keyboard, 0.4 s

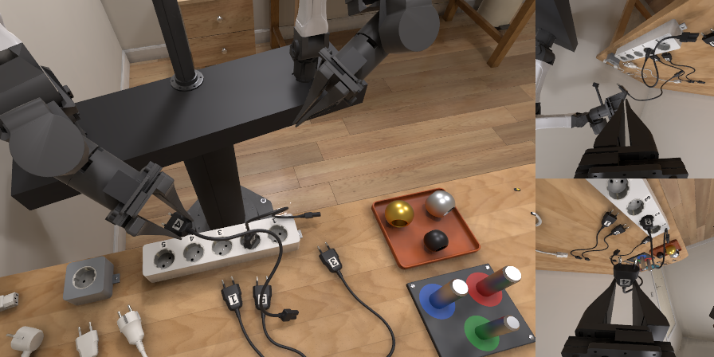R -136 427 210, 74 62 -27, 50 -22 84, 27. L 44 399 390, -71 44 -54, 70 41 -58, 3. Camera 628, -2 83 56, 100 2 0

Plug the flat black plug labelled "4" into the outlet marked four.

R> d12 r21 w19 i3 q24 l7 x7 L> a60 r24 s61 k12 e23 j6
